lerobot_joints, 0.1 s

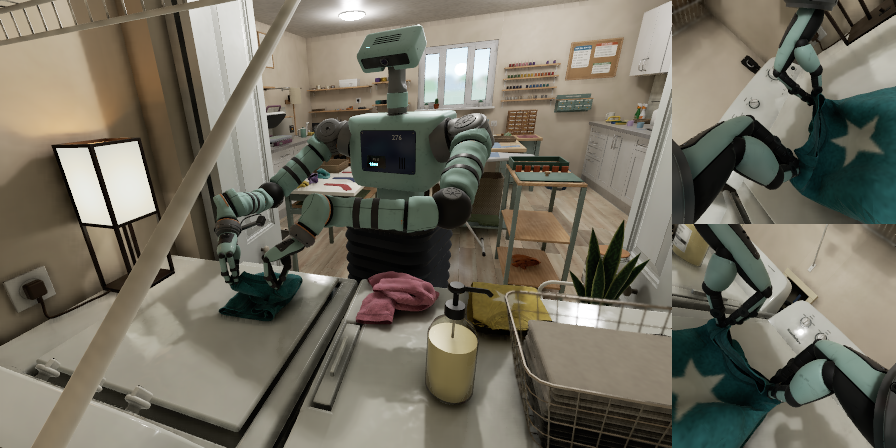R joints 43 33 -26 81 74 -63 11, 603 -142 84, 15 22 -96, 80 55 25, 0, tips 13 28 105, 18 41 105, 4 40 106. L joints 65 22 -63 83 44 -71 76, 570 -42 84, 22 -6 -97, -91 36 -22, 0, tips 12 -27 103, 17 -32 102, 3 -36 104. Torso joints 344. Base. Camera 1011 471 470, -75 -56 -35, -58 82 -6
{"right_j1.pos": 43.1, "right_j2.pos": 33.0, "right_j3.pos": -25.7, "right_j4.pos": 80.8, "right_j5.pos": 74.4, "right_j6.pos": -63.0, "right_j7.pos": 10.6, "right_grip.pos": 0, "right_thumb_x.pos": 13.0, "right_thumb_y.pos": 28.4, "right_thumb_z.pos": 105.3, "right_index_x.pos": 17.9, "right_index_y.pos": 41.2, "right_index_z.pos": 105.2, "right_middle_x.pos": 3.8, "right_middle_y.pos": 40.4, "right_middle_z.pos": 106.1, "left_j1.pos": 65.1, "left_j2.pos": 22.3, "left_j3.pos": -63.4, "left_j4.pos": 83.0, "left_j5.pos": 44.3, "left_j6.pos": -71.4, "left_j7.pos": 76.5, "left_grip.pos": 0, "left_thumb_x.pos": 12.3, "left_thumb_y.pos": -26.9, "left_thumb_z.pos": 103.3, "left_index_x.pos": 16.9, "left_index_y.pos": -32.4, "left_index_z.pos": 101.7, "left_middle_x.pos": 3.4, "left_middle_y.pos": -35.6, "left_middle_z.pos": 104.0, "t1.pos": 343.8, "forward.pos": 0.0, "left.pos": 0.0, "turn_left.pos": 0.0}

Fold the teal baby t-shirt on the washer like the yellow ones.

{"right_j1.pos": 44.3, "right_j2.pos": 31.4, "right_j3.pos": -26.3, "right_j4.pos": 76.9, "right_j5.pos": 73.9, "right_j6.pos": -61.5, "right_j7.pos": 8.1, "right_grip.pos": 0, "right_thumb_x.pos": 15.2, "right_thumb_y.pos": 55.4, "right_thumb_z.pos": 93.4, "right_index_x.pos": 16.0, "right_index_y.pos": 25.0, "right_index_z.pos": 97.5, "right_middle_x.pos": 4.3, "right_middle_y.pos": 30.3, "right_middle_z.pos": 100.1, "left_j1.pos": 64.8, "left_j2.pos": 21.9, "left_j3.pos": -63.6, "left_j4.pos": 80.1, "left_j5.pos": 43.3, "left_j6.pos": -67.8, "left_j7.pos": 74.6, "left_grip.pos": 0, "left_thumb_x.pos": 14.5, "left_thumb_y.pos": -43.9, "left_thumb_z.pos": 97.0, "left_index_x.pos": 15.4, "left_index_y.pos": -24.4, "left_index_z.pos": 96.8, "left_middle_x.pos": 4.3, "left_middle_y.pos": -30.3, "left_middle_z.pos": 100.5, "t1.pos": 343.8, "forward.pos": 0.0, "left.pos": 0.0, "turn_left.pos": 0.0}
